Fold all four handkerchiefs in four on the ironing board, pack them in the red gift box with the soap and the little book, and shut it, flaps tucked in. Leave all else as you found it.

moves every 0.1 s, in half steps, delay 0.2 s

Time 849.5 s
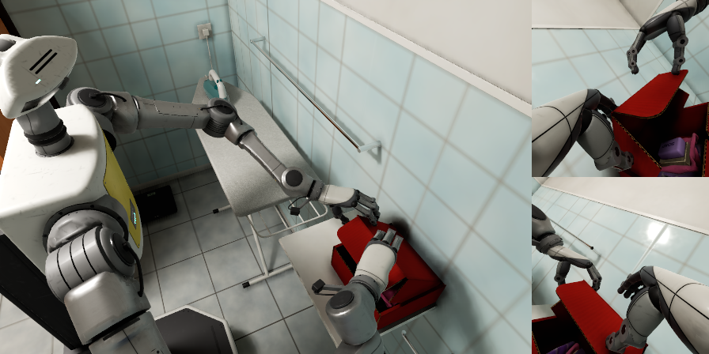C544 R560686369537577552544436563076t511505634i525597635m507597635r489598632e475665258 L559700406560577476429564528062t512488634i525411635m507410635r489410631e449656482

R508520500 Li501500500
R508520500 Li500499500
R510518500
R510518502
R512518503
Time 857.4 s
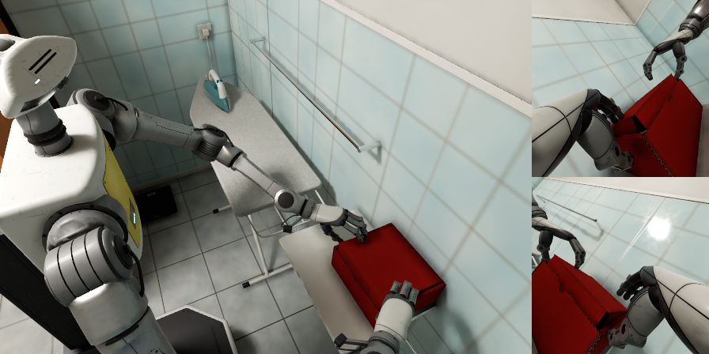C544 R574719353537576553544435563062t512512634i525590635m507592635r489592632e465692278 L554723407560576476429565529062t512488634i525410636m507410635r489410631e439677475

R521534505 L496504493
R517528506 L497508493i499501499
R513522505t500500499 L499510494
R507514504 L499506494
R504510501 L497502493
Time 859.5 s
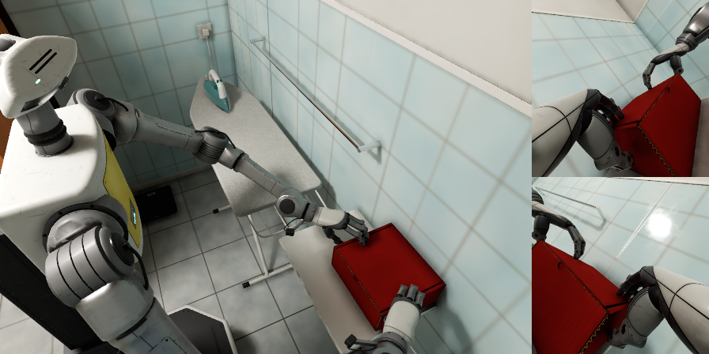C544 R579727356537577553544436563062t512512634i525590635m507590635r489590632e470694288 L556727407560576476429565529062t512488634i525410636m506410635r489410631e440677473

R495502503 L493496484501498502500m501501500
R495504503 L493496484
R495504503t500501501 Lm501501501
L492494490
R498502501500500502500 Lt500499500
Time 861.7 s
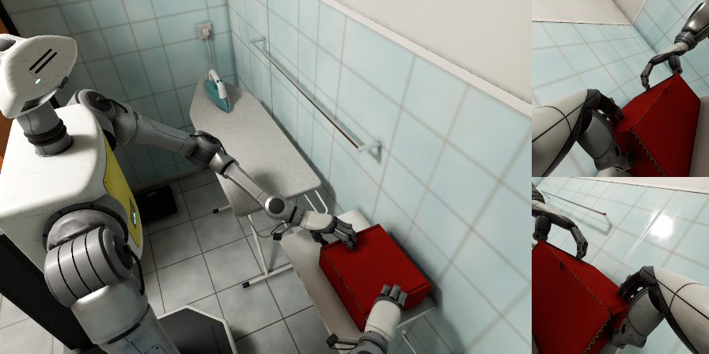C544 R566727356536577552544436563062t512512634i525590635m507590635r489590632e459697282 L543727404560577477429564528062t512489634i525411635m507410635r489410631e432683476

R470502497e490506498 L469498491
R470502497 L469498491
R468502497 L469498491
R468502497 L469498491500500502500
R470502495 L471498491
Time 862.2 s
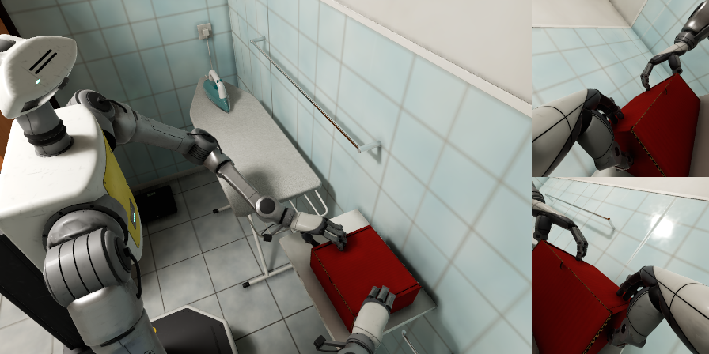C544 R559727355536577552544437563061t512512634i525590635m507590635r489590632e453698277 L537727403560577477429564528062t512488634i525411635m506410636r489410631e428684480

R474502496 L476500490
R480502497 L483500492
R488502499 L489500493t501497500
L493498494m500501499
R496502499 Lm500502499
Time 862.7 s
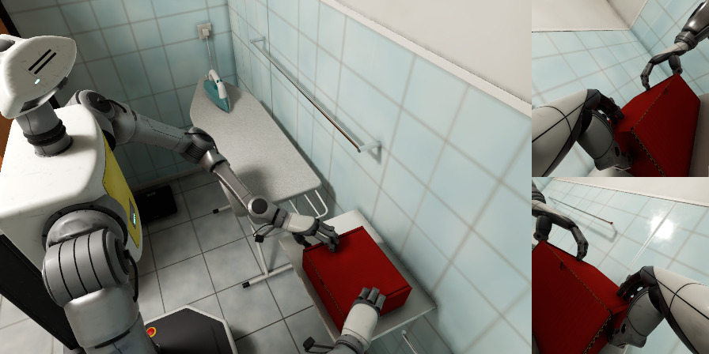C544 R554727355536577552544436563062t512512634i525590635m507590635r489590632e449698275 L531727403559577477428564528062t512488634i525411635m507409636r489410631e426684482

Lt501496500
Rt500503501
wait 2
Rt500502500i500501500r500501500 Lt501497500i500499500m500501500r500499500
R498502500t500499500i500503500m500502500r500503500 L499498498t500498500i500498500m500499500r500498500
R499500498 L496498499t500499500i500497500m500498500r500497500
R497498493502500499500t500498499m500502500 L496496501499500498500i500499500r500499500
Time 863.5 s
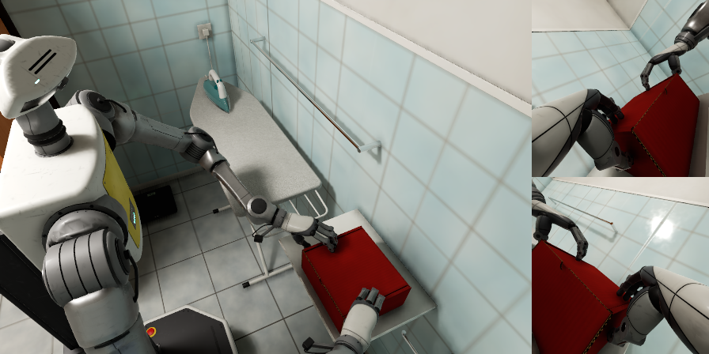C544 R554727354536577552544436564062t512512635i525591635m507590635r489591632e448698275 L531727403559577477428563528062t512488634i525410635m507410635r488409631e426684482

R498496491t499495499i500503500m500504500r500503500 L495492503t500503500i500497500m500496500r500497500
R498494489t499496499i500501500m500502500r500501500 L493490504t500501500i500500501m500499500r500499500
R501492486502500500500t499495500i500504500m500504500r500504500 L491488504t499505500i500497500m500497500r500497500
R502490484t500499500i500501500m500501500r500501500 L490488506t500502500i500499500m500499500r500499500e497492514
R500486482t499497500i500504500m500504500r500504500 L488484506t499505500i500496500m500496500r500496500e496488518
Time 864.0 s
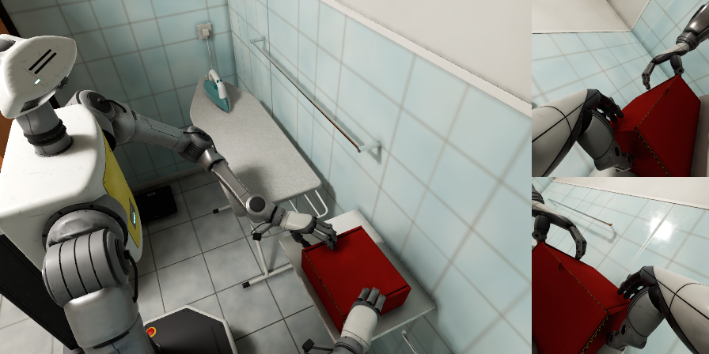C544 R554726353536576553544436563071t511507634i525594635m507595635r489595632e448698274 L530726404560577476429564528068t512490634i525407635m507407635r488406631e424684484

R498482481t500499500i500501500m500501500r500501500 L486478507t500502500i500499500m500499500r500499500e495486519
R499476479t499496500i500504500m500504500r500504500 L484474507t499505500i500496500m500496500r500496500e495486521
R497472477t500499500i500501500m500501500r500501500 L482470508t500502500i500498500m500498500r500498500e494482525
R495468476t499496500i500504500m500504500r500504500 L480466508t499505500i500495500m500495500r500495500e494480527
R496466474t500498500i500501500m500501500r500501500 L478460507t500502500i500498500m500498500r500498500e493476529
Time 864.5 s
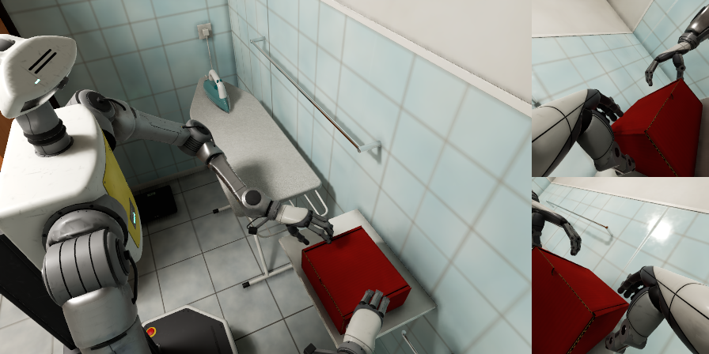C544 R554720348536576553544435563079t511503634i525599635m507599635r489599632e448694269 L526721407560577476429564528078t511496634i525402635m507402635r488401631e423680490

R496462474t499496500i500504500m500504500r500504500 L476458507t499504500i500496500m500496500r500496500e495472532
R496456472t500499500i500502500m500502500r500502500 L473454508t500502500m500498500r500498500e494470534
R495452470t499496500i500505500m500505500r500505499 L473450510t499505500i500495500m500495500r500495500e492466535
R493450470t500498500i500502500m500502500r500502499 L471448510t500502500i500498500m500498500r500498500e492464535
R493452470t499496500i500504500m500504500r500504500 L472450508t499504500i500496500m500495500r500495500e492464533
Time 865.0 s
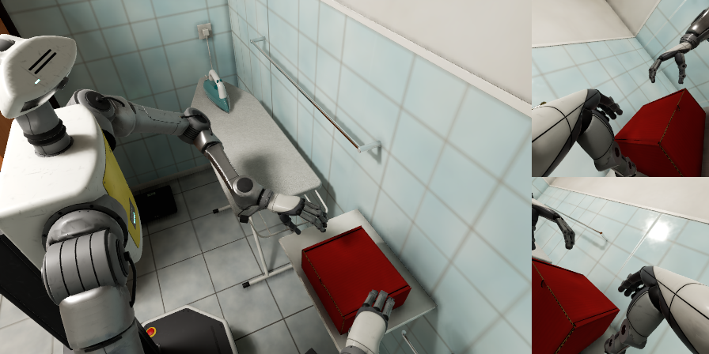C544 R553709342536576553544436563088t510499634i525604636m507603635r489604632e448688261 L520709410560577477429564528089t510501634i525396635m507397635r488396631e422672498

R494458474t500498500i500501500m500502500r500502500 L474456506t500502500m500497500r500498500e491470529
R497470479t499496500i500504500m500505500r500505500 L483468504t499505499i500495500m500495500r500495500e491478521
R497482487t499494499i500505500m500506500r500506500 L489480502t499505499i499495499m500494500r500494500e492486515
R500492492i500505499 L494490499e494494509
R499498496 Le495498505
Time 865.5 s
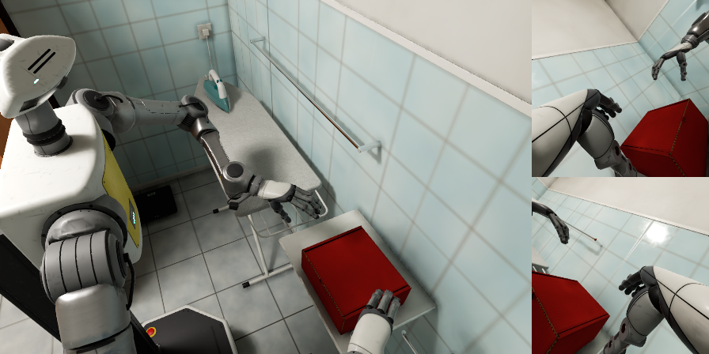C544 R552699336536576553544436563104t509491633i525612635m507611635r489612631e447681254 L514699413560577476429564528104t509509633i525389635m507388635r488388632e421664504

L499500496i500499500
hold
Ri500504499
hold
hold
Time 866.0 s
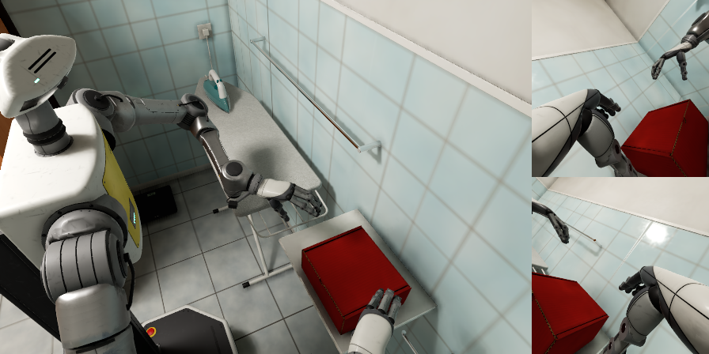C544 R552699336536576553544435563104t509490633i525610636m507612635r489613631e447681254 L514699413560577477429564528104t509510633i525387635m507387635r488387632e421664504

hold
hold
hold
hold
hold
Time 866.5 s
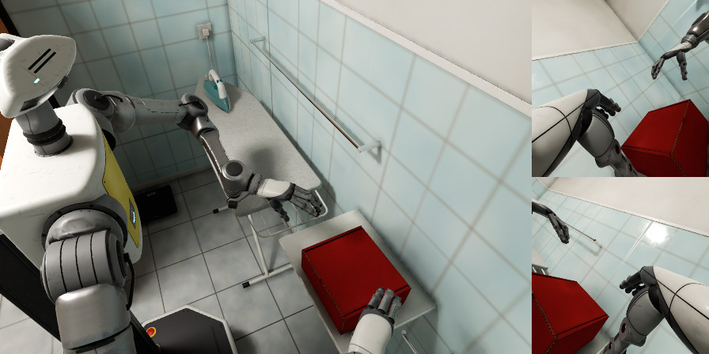C544 R552699336536576553544435563104t509490633i525612635m507612635r489613631e447681254 L514699413560577476429564528104t509510633i525387635m507387635r488387632e421664504

hold
hold
hold
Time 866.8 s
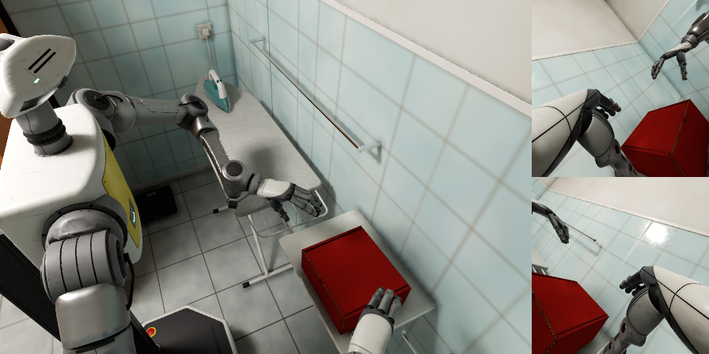C544 R552699336536576553544435563104t509490633i525612635m507612635r489613631e447681254 L514699413560577476429564528104t509510633i525387635m507387635r488387632e421664504

hold
hold
hold
hold
hold
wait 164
done
